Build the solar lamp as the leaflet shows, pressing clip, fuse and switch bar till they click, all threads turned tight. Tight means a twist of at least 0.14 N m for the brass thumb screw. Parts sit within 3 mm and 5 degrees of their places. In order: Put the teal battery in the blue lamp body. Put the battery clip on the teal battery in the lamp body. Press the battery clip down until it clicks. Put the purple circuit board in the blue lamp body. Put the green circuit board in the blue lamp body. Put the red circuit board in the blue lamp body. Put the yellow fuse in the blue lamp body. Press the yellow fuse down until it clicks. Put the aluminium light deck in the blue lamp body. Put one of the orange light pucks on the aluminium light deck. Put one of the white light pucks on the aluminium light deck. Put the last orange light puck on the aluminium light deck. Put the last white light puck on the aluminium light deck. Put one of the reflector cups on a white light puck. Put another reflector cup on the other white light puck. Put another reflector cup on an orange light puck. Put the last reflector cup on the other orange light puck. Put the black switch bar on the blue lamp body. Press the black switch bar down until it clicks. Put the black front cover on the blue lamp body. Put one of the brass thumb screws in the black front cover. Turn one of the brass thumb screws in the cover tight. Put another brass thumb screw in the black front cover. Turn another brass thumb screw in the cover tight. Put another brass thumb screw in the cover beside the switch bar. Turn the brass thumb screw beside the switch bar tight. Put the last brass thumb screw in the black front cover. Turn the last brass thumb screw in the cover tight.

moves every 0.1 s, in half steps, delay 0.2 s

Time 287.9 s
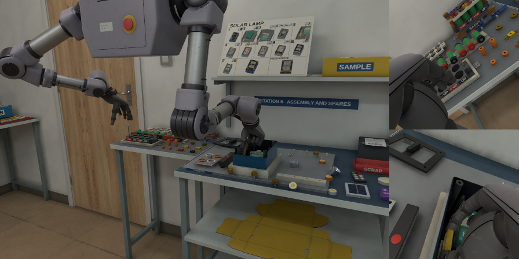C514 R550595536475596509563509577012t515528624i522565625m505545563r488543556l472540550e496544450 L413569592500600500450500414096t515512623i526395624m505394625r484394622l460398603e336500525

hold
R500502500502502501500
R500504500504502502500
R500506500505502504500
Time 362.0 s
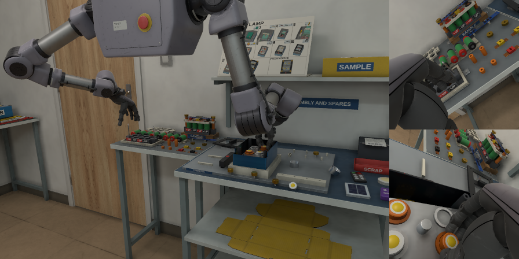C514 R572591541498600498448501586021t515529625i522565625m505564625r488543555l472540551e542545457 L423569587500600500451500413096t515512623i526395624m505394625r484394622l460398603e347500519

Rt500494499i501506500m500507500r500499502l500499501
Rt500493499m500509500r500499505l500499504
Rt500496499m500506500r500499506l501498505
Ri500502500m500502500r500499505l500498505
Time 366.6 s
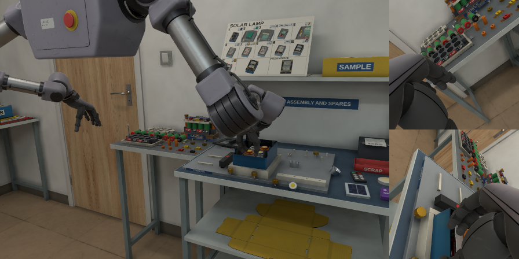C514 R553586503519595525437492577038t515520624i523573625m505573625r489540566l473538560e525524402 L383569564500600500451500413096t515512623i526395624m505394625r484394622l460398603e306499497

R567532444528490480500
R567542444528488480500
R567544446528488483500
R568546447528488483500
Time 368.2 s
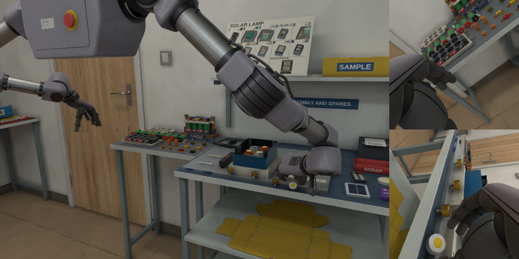C514 R582606482534570562422483561038t515520624i523573625m505573625r489540566l473538560e534521410 L382569564500600500451500413096t515512623i526395624m505394625r484394622l460398603e306500497

R500512500
hold
hold
Rt500503500i500497500m500497500
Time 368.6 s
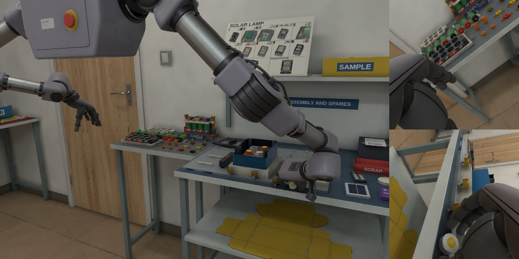C514 R582609482534571562422483561038t515520624i523573625m505573625r489540566l473538560e533523412 L383569564500600500451500413096t515512623i526395624m505394625r484394622l460398603e306500497

Rt500505500i500495500m500496500
Rm500496500
Rt500504500i500495500m500496500
Rt500503500i500495500m500496500
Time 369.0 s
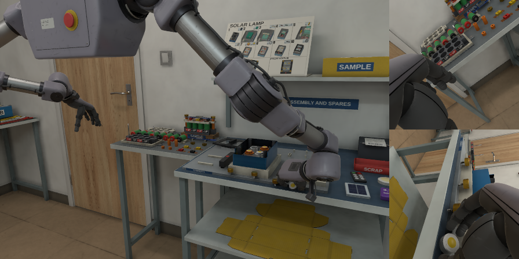C514 R582609482534571562423484561030t515524624i522569625m505570625r489540566l473538560e533523412 L383569564500600500451500413096t515512623i526395624m505394625r484394622l460398603e306500497

Rt500503500i500495500m500496500
Rt500503500i500495500m500496500
Rt500503500i500495500m500496500
Rt500504500i500497500m500496500
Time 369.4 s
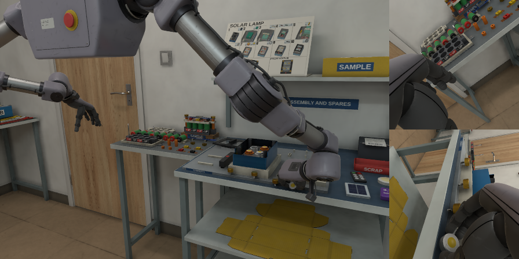C514 R582609482534571562423484561022t515527624i522564625m505565625r489540566l473538560e533523412 L383569564500600500451500413096t515512623i526395624m505394625r484394622l460398603e306500497

Rt500499500i500500499m500496500
Rm500495500
Rt501504499i500496499m500499499r500500499
Rt501511498i499494499m500498499r500500497l500500498
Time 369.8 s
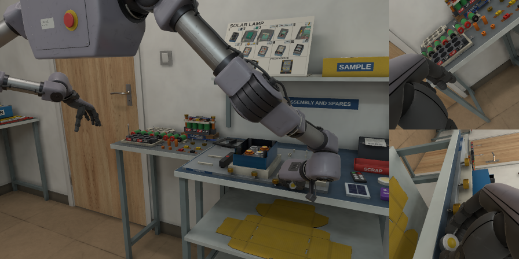C514 R582609482534571562423484561021t514526624i522563625m505561626r489540566l473538560e533523412 L383569564500600500451500413096t515512623i526395624m505394625r484394622l460398603e306500497

Rt501509499m500500499
Rt501509498m500498499r500500497l500500497
Rr500500497
Rm500497499l500500498
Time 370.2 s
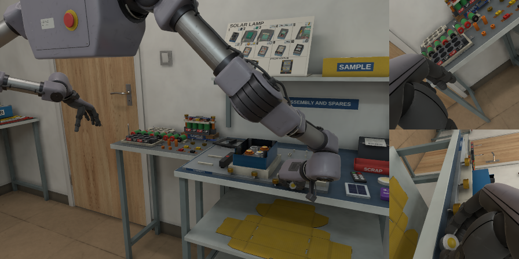C514 R582609481534571562423484561019t515528624i522562625m505562625r489540563l473538558e533523412 L383569564500600500451500413096t515512623i526395624m505394625r484394622l460398603e306500497

Ri500494499r500500497l500500498
Rr500500497l500500498
R500486504499502502500t501509498l500500498
R498460508496508503500r500501497l500501498
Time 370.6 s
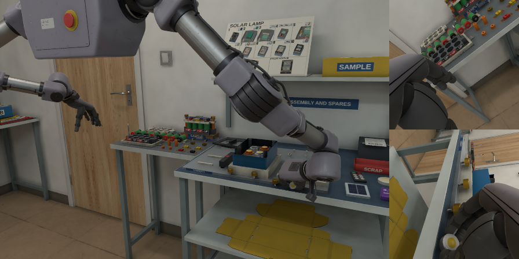C514 R582609481534571562423484561018t515528624i522562626m505562625r489540560l473538555e533523412 L383569564500600500451500413096t515512623i526395624m505394625r484394622l460398603e306500497

R495446520494516504500l500501498
R489450532492526507500i499493498l500501498
R483458545488534510500t501510497m500496498r500501499l500501498
R483462549488538512500t501511497
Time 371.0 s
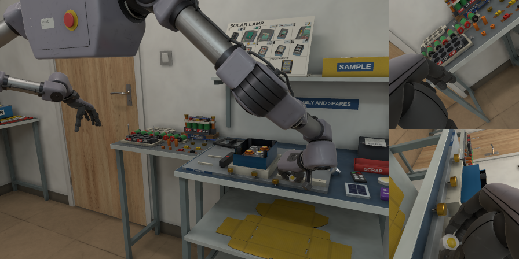C514 R581600485538575555430484570018t515529624i522562626m505562625r488541557l473539553e534517402 L383569564500600500451500413096t515512623i526395624m505394625r484394622l460398603e306500497

R483462549488536510500r500501499l500501499
R486464547491534509500i499493497r500501499
R486462547491534509500
R486464547490536511500
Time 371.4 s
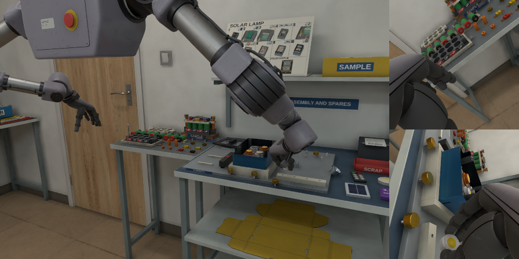C514 R578593494544582538451487586018t514529624i522561626m505562625r488542556l472540551e528518398 L383569564500600500451500413096t515512623i526395624m505394625r484394622l460398603e306500497

R487462549491538514500
R490464548491540514500
R491464547491540514500
R490468548493538514500
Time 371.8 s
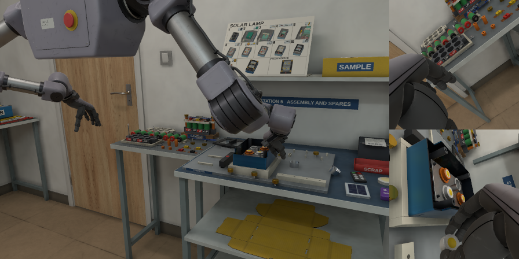C514 R575585503543588521475489596018t514529624i522561625m505562625r488543555l472540551e519529404 L383569564500600500451500413096t515512623i526395624m505394625r484394622l460398603e306500497

R490476548496538513500
R491486547497538514500
R488494548497538516500
R489498546497536516500
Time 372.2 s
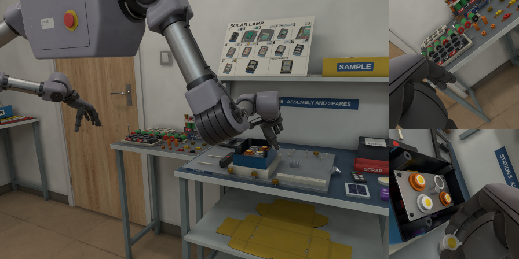C514 R573580513537593507504492600018t514529624i522561625m505562625r488543555l472540551e510539419 L383569564500600500451500413096t515512623i526395624m505394625r484394622l460398603e306500496

R490500548498536517500
R489504546499538515500
R489506546501538516500
R489506546503538517500
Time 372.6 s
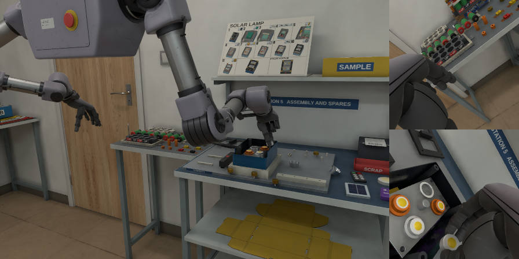C514 R570581522526596497530495595018t514529624i522561625m505562625r488543555l472540551e503544436 L383569564500600500451500413096t515512623i526395624m505394625r484394622l460398603e306500496

R491506547504536515500
R490508544505536513500
R489508546506536514500
R490508544506536514500
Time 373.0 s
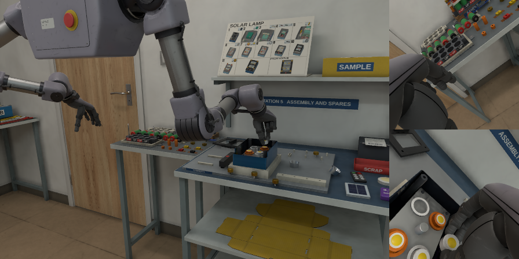C514 R567582531513599494555498584018t514529624i522561625m505562625r488543555l472540551e498545451 L383569564500600500451500413096t515512623i526395624m505394625r484394622l460398603e306500497

R490508544506538514500
R490510544506538514500
R489514541509536513500
R491528536508530511500
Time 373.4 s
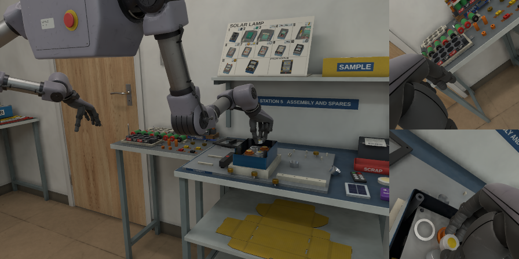C514 R564584540501600497575501566018t514529624i522561625m505562625r488543555l472540551e495543463 L383569564500600500451500413096t515512623i526395624m505394625r484394622l460398603e306500497

R493536528507524508500
R495526515
R497508505502504501500
hold
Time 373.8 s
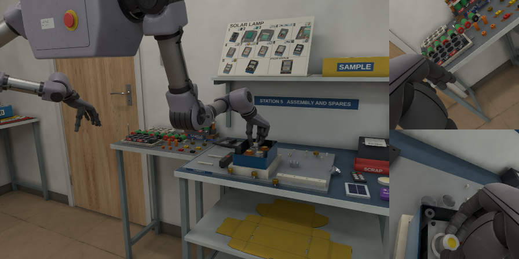C514 R563590546495600502585503553018t514529624i522561625m505562625r488543555l472540551e494542469 L383569565500600500451500413096t515512623i526395624m505394625r484394622l460398603e306500497

hold
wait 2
R503502499
R502504501499500497500
R502506501
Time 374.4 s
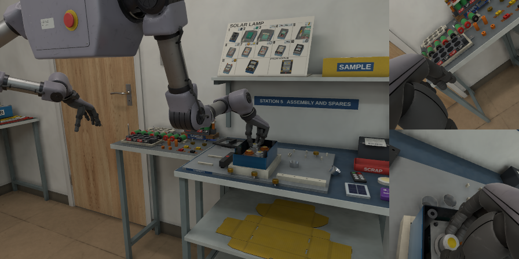C514 R563590546495600502585503552018t514529624i522561625m505562625r488543555l472540551e494542469 L383569564500600500451500413096t515512623i526395624m505394625r484394622l460398603e306500497

R499508502
R500510500
R500510500
R500500500
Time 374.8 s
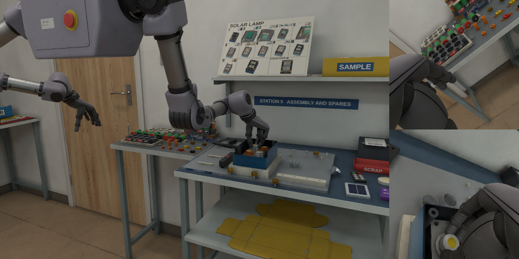C514 R563591547497600502585502552018t514528624i522561625m505561624r488543555l472540551e494542469 L383569564500600500451500413096t515512623i526395624m505394625r484394622l460398603e306500497

Rm500498500
hold
hold
hold
